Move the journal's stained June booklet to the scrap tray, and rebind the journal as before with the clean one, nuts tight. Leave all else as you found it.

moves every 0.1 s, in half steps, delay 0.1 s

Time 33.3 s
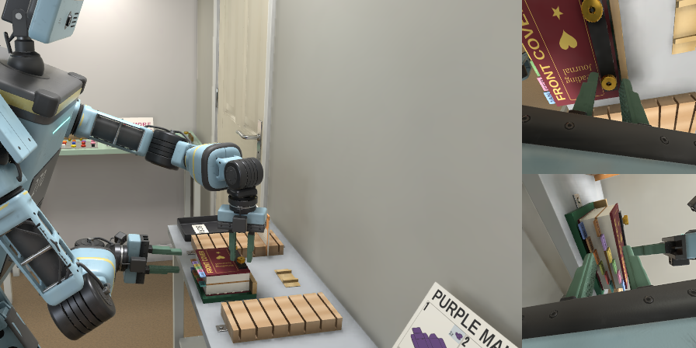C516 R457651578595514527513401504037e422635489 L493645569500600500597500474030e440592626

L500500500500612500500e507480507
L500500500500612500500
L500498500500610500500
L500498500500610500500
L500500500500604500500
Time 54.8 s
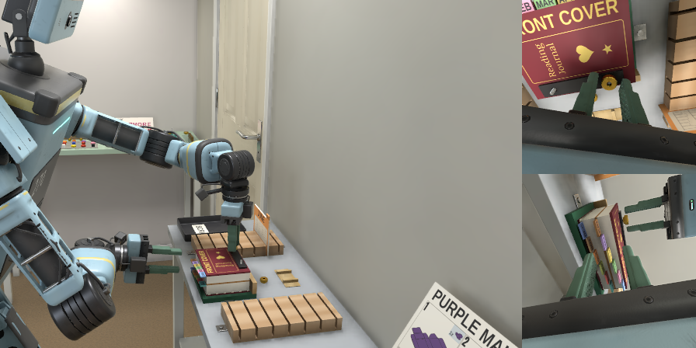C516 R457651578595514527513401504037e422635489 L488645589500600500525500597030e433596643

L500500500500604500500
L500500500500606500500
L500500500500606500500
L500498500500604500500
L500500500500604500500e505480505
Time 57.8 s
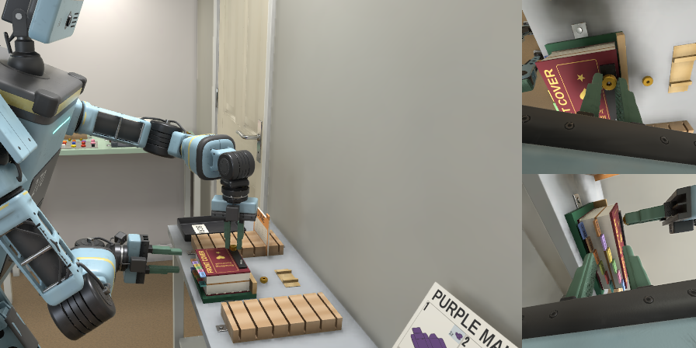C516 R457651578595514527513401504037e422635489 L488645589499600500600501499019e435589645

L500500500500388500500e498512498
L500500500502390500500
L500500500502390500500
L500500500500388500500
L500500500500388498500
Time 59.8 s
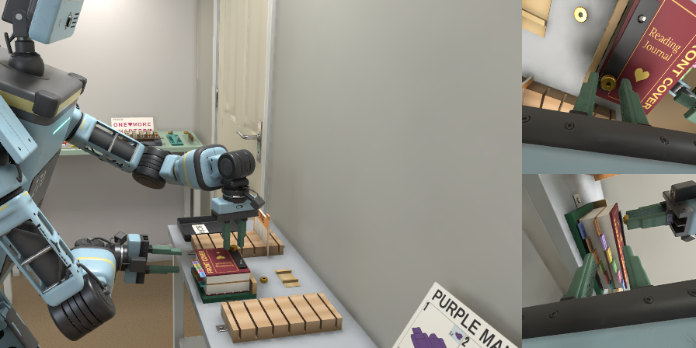C516 R457651578595514527513401504037e422635489 L488645589499600500410499457029e429608636

L500500500500608500500e508474519
L500500500500612500500
L500500500498612500500
L500500500498612502500
L500500500500610502500e508474513
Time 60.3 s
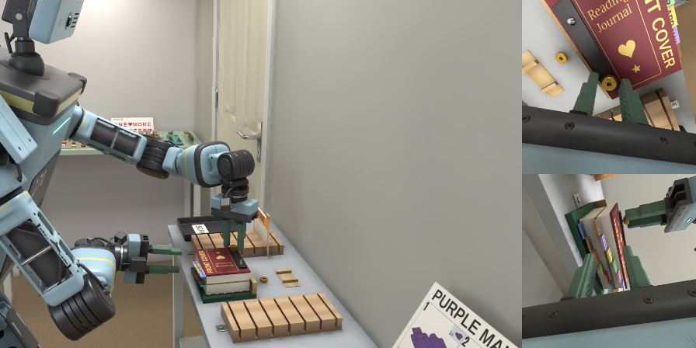C516 R457651578595514527513401504037e422635489 L488645589500600500416500554029e431602640

L500500500500610500500
L500500502500612500500
L500500500500612500500
L500500500498610502500
L500500500498612502500
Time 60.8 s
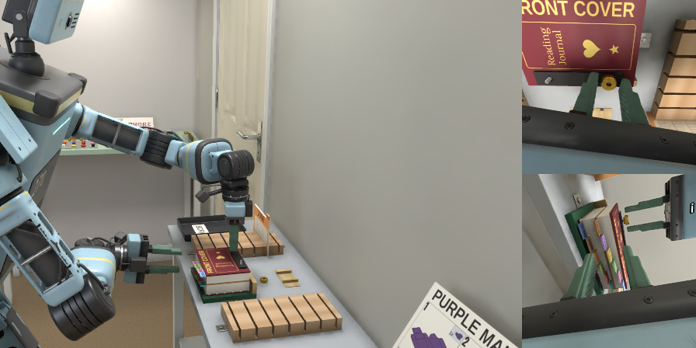C516 R457651578595514527513401504037e422635489 L488645589500600500504500600029e433596643

L500500500500612500500e505476507
L500500500500612500500
L500500500500610500500
L500502500500610500500
L500500500500612500500
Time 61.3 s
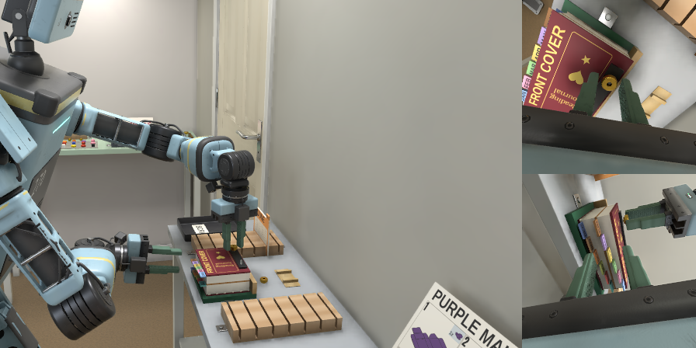C516 R457651578595514527513401504037e422634489 L488645589500600500588500547029e434591644

L500500500500612500500
L500500500498612502500e505480505
L500498500498612502500
L500500500500612500500
L500500500500612500500
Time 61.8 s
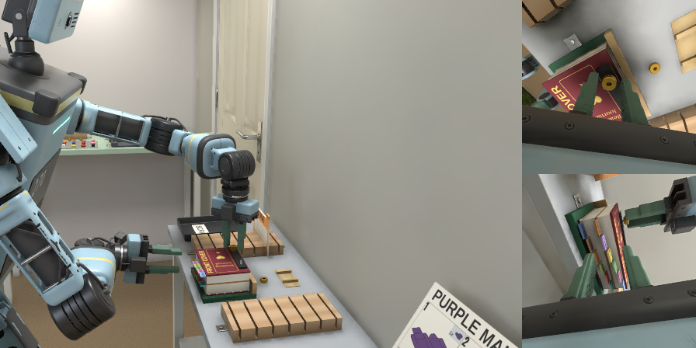C516 R457651578595514527513401504037e422635489 L488645589499600500585501447029e435587645

L500500500500612500500
L500500500498610500500e503484504
L500500500498610500500
L500500500500604500500
L500500500500566500500
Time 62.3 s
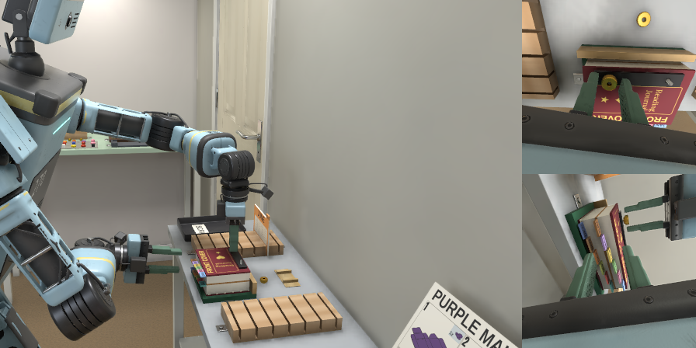C516 R457651578595514527513401504037e422635489 L488645589499600500498500400029e436584646

L500500500500524500500
hold
hold
L500500500500488500471
L500500500500470500500
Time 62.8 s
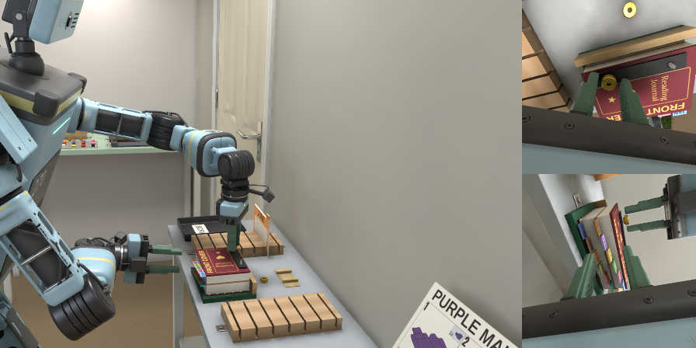C516 R457651578595514527513401504037e422635489 L488645589500600500479500402029e436583646

L500500500500438500500
L500500500500406500500e498506500
L500500500500392500500
L500500500500390500500
L500500500502390500500
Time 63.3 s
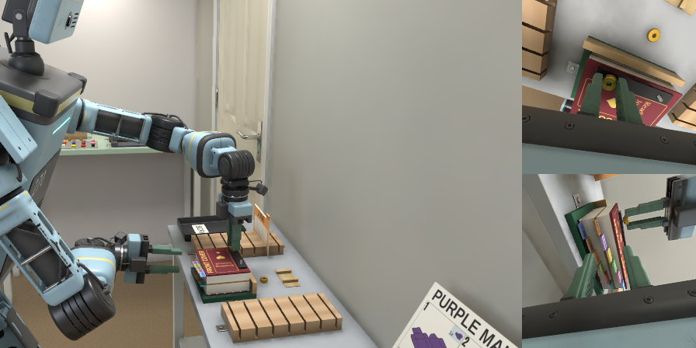C516 R457651578595514527513401504037e422635489 L488645589499600500551500414019e436585646

L500500500502390500500e498510498
L500500500500388500500
L500500500500388500500
L500500500502390500500
L500500500502390500500e499510496
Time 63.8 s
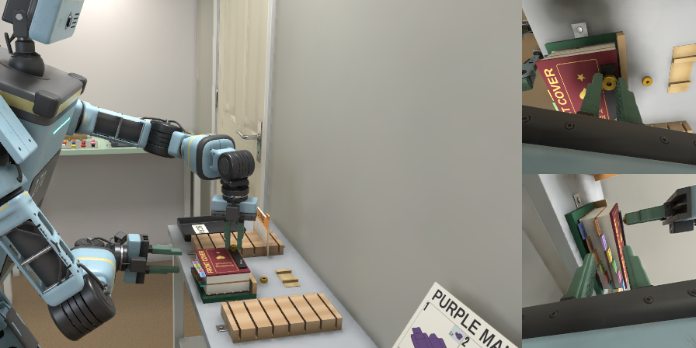C516 R457651578595514527513401504037e422635489 L488645589500600500600500500019e435589645

L500500500500388500500
L500500500500388500500
L500500500500390500500
L500500500500390500500e495512495
L500500500502390500500
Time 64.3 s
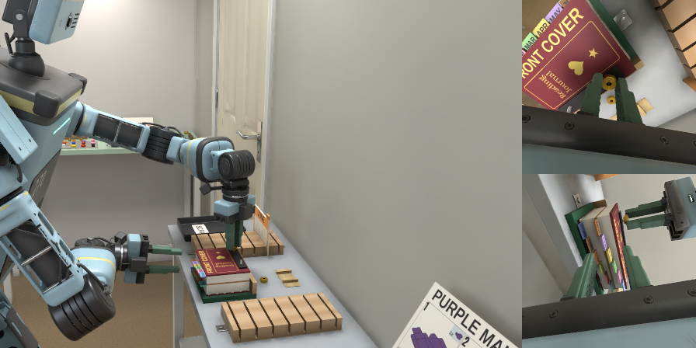C516 R457651578595514527513401504037e422635489 L488645589499600500551501586019e434593644

L500500500502390500500
L500500500500388498500
L500500500500388498500
L500500500500390500500e497516494
L500500498500390500500
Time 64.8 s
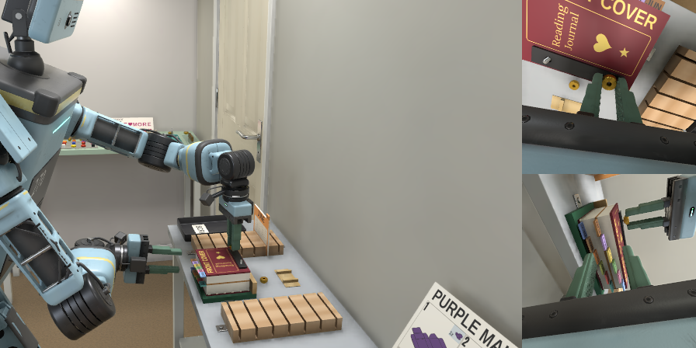C516 R457651578595514527513401504037e422634489 L488645589499600500452500588019e432598642

L500500498502390500500
L500500498502390500500
L500500498500388500500e493520489
L500500500500388498500
L500500500500390498500
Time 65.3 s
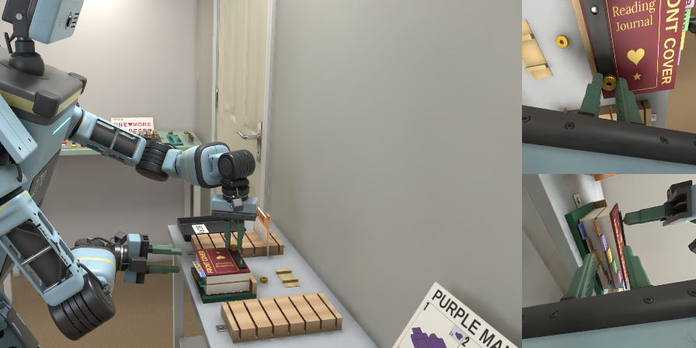C516 R457651579595514527513401504037e422635489 L488645589499600500400499503019e431603639

L500500498500398500510
L500500498500442500500
L500500500500498500500
L500500500500554500500e504482515
L500500500500592500500
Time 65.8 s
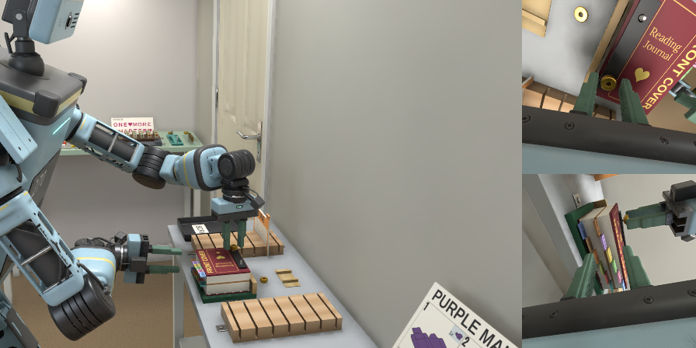C516 R457651578595514527513401504037e422635489 L488645589499600500410499457029e429608636

L500500502500608500500
L500500500498612500500
L500498500498612500500
L500500500500612500500e508474515
L500502500500612502500
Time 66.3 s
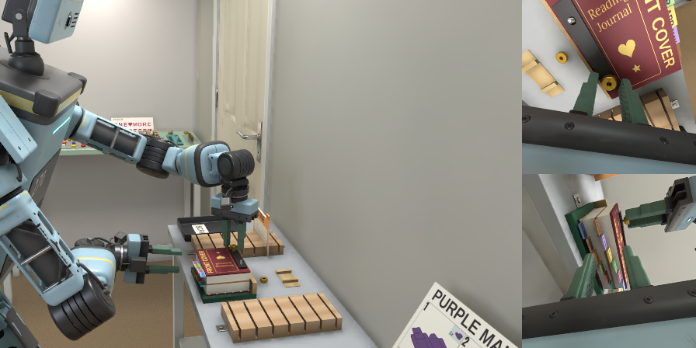C516 R457651578595514527513401504037e422635489 L488645589500600500416500554029e431602640

L500500500500610502500
L500500500500610500500
L500498500500612500500
L500500500500612502500e507476509
L500500500498612502500
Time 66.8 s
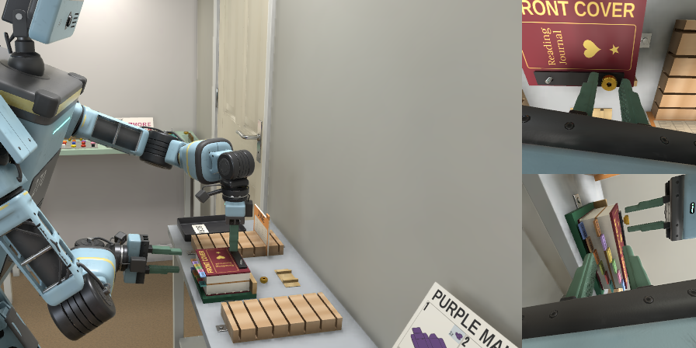C516 R457651578595514527513401504037e422635489 L488645589500600500504500600029e433596643

L500500500498612500500
L500500500500610500500
L500500502500610500500
L500500500500612500500e505480507
L500500500500612500500
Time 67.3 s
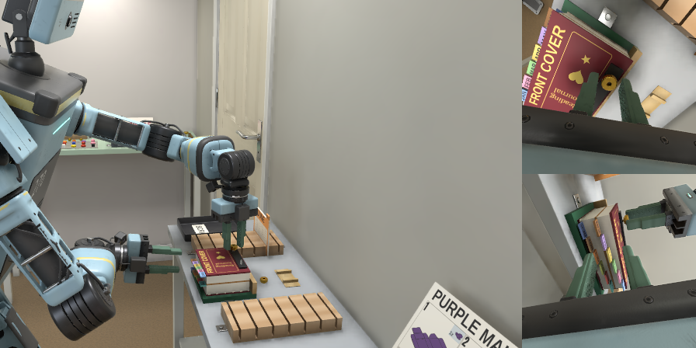C516 R457651578595514527513401504037e422635489 L488645589500600500588500547029e434592644

L500498500498612500500
L500500500500612502500
L500500500500612500500
L500500498498610500500e504482502
L500500500500610500500
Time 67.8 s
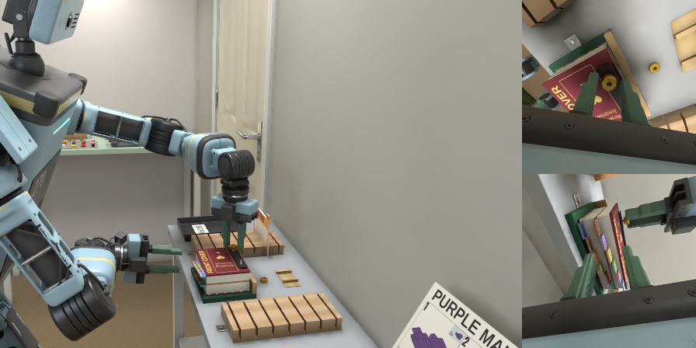C516 R457651578595514527513401504037e422635489 L488645589500600500585500447029e435588645

L500498500500612500500
L500500500500612500500
L500500500498612500500
L500500500498604500500
L500500500500564500500
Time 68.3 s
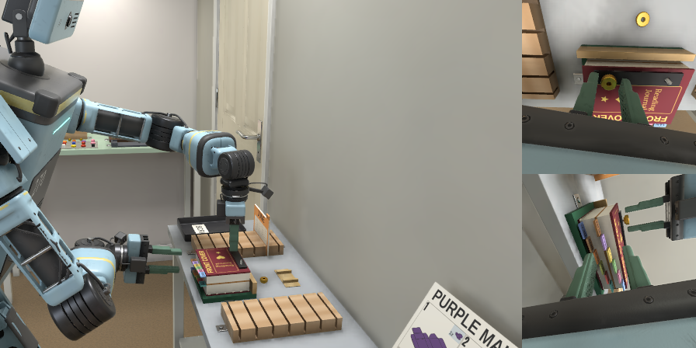C516 R457651578595514527513401504037e422635489 L488645589499600500497500400029e436584646

L500500500500524500500e502490500
L500500500
hold
L500500500500496500471
L500500500500488500500
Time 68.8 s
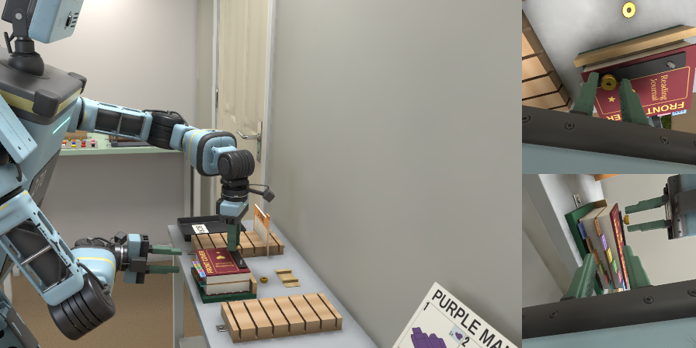C516 R457651578595514527513401504037e422635489 L488645589500600500478500402029e436583646

L500500500500472500500
L500500500500438500500
L500500500502406500500
L500500500502392500500
L500500500500390500500e498508500
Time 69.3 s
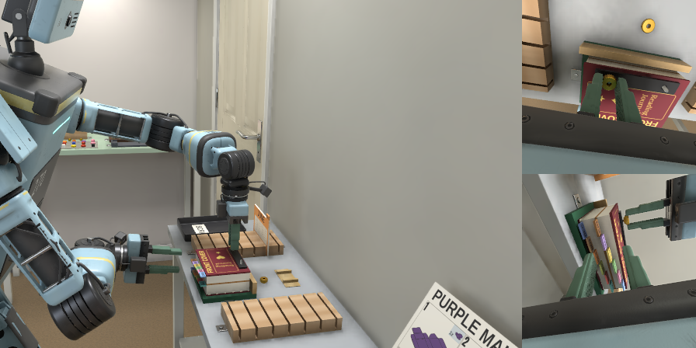C516 R457651578595514527513401504037e422635489 L488645589500600500532500405019e436584646

L500500500500390500500
L500500500500390500500
L500500500502388500500
L500500500502388500500
L500500500500390500500e498510498
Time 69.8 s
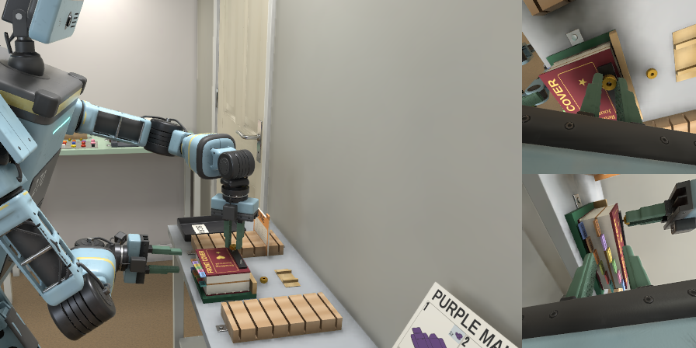C516 R457651578595514527513401504037e422635489 L488645589499600500598501479019e435588645

L500500500500390500500
L500500500500390500500
L500500500500388500500
L500500500500388500500e496512498
L500500500500390500500
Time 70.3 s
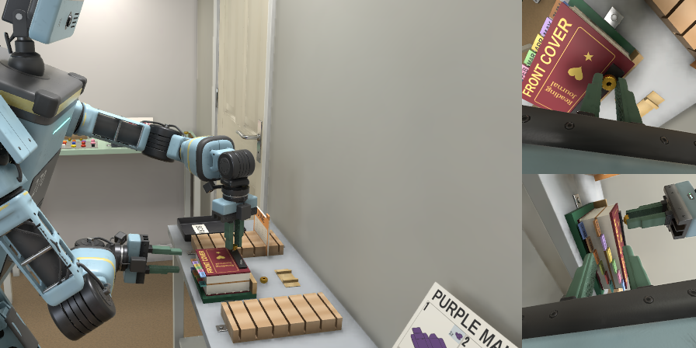C516 R457651578595514527513401504037e422635489 L488645589499600500568501574019e434592644

L500500500502390500500
L500500500502388500500
L500500500500388500500
L500500500500390498500e495514495
L500500500502390498500
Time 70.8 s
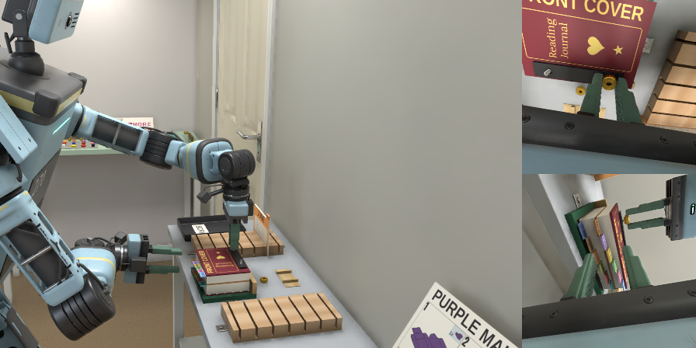C516 R457651578595514527513401504037e422635489 L488645589499600500471500596019e433597642

L500500500502390500500
L500500500500388500500
L500500500500388500500
L500500500500390500500e495518489
L500500500500390500500
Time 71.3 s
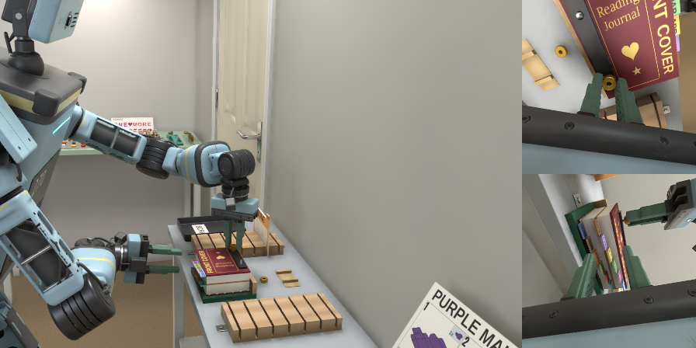C516 R457651578595514527513401504037e422635489 L488645589499600500403499523019e431602640

L500500498500390498500
L500500498502398498510
L500500500500442500500
L500500500500498500500e501496504
L500500500500552500500e506482515
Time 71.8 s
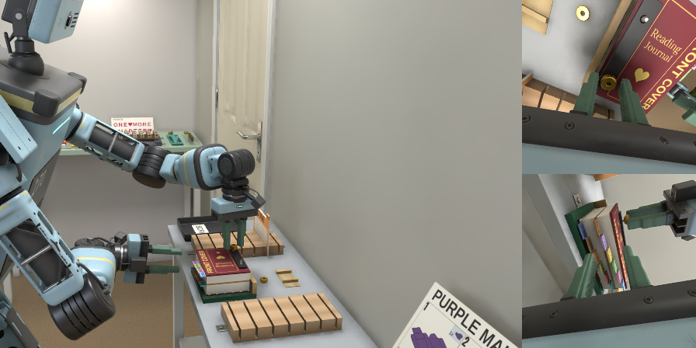C516 R457651578595514527513401504037e422635489 L488645589499600500414499450029e429607636

L500500500500590500500
L500500500500606500500
L500500500498610500500
L500500500498610502500
L500500500500610502500e508474513
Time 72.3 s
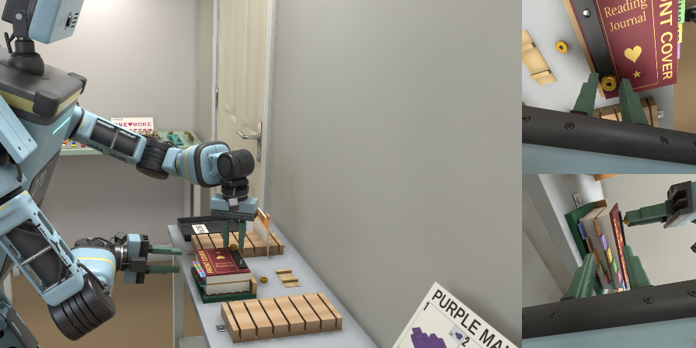C516 R457651578595514527513401504037e422635489 L488645589500600500406500533029e431602640

L500500500500610500500
L500500500500610500500
L500500500500610500500
L500500502500610502500
L500500500498608502500e507476509
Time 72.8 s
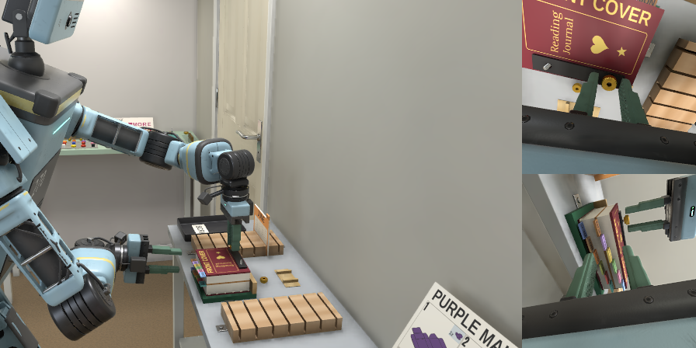C516 R457651578595514527513401504037e422635489 L488645589500600500480500598029e433597642

L500500500498608500500
L500500500500610500500
L500500500500610500500
L500500500500610500500
L500500500500610500500
